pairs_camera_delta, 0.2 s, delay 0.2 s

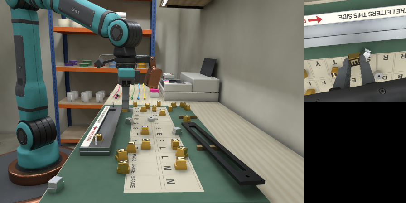R -89 9 738, -3 97 22, -19 -23 96, 19. Camera 263, 3 -97 -22

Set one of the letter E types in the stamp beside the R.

position x=-32 y=+18 z=-83 rotation rx=+1.1 ry=-50.8 rz=-11.5 grip=-19
